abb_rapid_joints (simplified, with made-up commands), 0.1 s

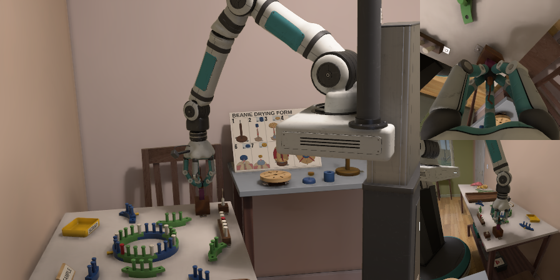R joints 9 47 107 0 26 71, 555 -83 797, 0 0 -100, 17 -99 0, 20, tips 0 -18 145, 18 -6 145, 10 15 145, -10 14 145, -17 -5 145. Torso joints 714. Base. Camera -321 1466 1339, 46 -86 -22, -88 -46 -5
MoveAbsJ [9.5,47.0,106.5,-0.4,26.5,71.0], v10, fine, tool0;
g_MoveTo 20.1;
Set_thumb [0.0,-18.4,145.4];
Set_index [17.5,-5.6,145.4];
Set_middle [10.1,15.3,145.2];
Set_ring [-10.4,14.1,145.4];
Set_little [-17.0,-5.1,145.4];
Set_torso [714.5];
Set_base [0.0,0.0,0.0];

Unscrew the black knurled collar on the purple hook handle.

MoveAbsJ [9.6,47.0,106.3,0.6,26.6,43.5], v40, fine, tool0;
g_MoveTo 5.5;
Set_thumb [0.0,-7.8,140.0];
Set_index [1.7,0.0,136.4];
Set_middle [1.3,2.1,136.4];
Set_ring [-0.9,1.6,137.1];
Set_little [-1.3,-0.6,136.4];
Set_base [-0.1,0.1,0.0];
